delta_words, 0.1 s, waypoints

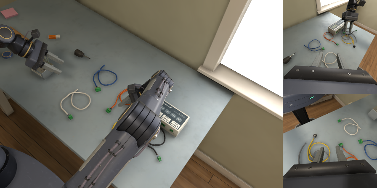R 5 855 563, -61 79 -7, -34 -18 92, 39. L -266 752 690, 77 64 3, 3 0 -100, 46. Camera 969, 8 79 60, 100 -9 0

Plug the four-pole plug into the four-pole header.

R left 20 down 20 away 20 ccw 8 tipright 5 L near 1 tipaway 0
